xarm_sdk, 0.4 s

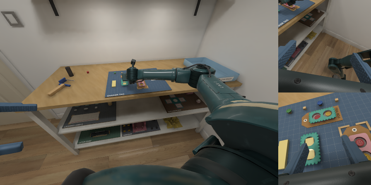R 654 -281 64, 77 -27 -58, -33 -94 0, 67. L 353 136 214, -1 -89 -45, -100 1 0, 110. Camera 104 -42 419, 67 -38 -63, -49 -87 0
right.set_servo_cartesian([654.0, -281.1, 63.9, 180.0, -54.8, -19.4])
right.set_gripper_position(520)
left.set_servo_cartesian([352.9, 136.2, 214.2, 179.8, -63.2, -90.7])
left.set_gripper_position(850)

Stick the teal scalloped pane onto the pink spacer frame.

right.set_servo_cartesian([670.4, -244.0, 67.1, 179.8, -54.9, -19.3])
right.set_gripper_position(570)
left.set_servo_cartesian([352.7, 136.1, 213.9, 179.9, -63.2, -90.7])
